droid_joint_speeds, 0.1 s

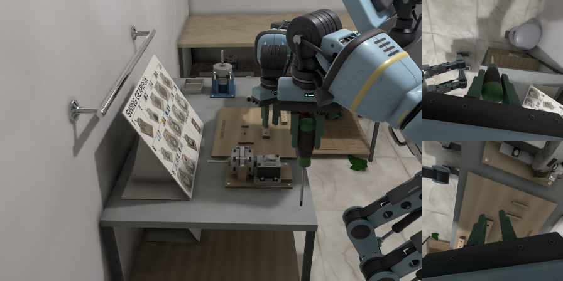R joints 125 31 -83 114 -87 96 -35, 454 -99 99, 1 0 -100, 88 47 1, 25. L joints 161 62 -94 103 115 -114 127, 440 349 299, -1 0 -100, 99 -16 -1, 31. Torso joints 291. Base. Camera 596 1053 721, 3 -86 -51, -100 -2 -3

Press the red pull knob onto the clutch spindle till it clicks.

[-0.04, 0.31, 0.02, 0.17, -0.02, 0.00, 1.10, 0.77, 0.00, 0.00, 0.00, 0.00, 0.00, 0.00, 0.00, 1.00, 0.000, 0.000, 0.000, 0.00]
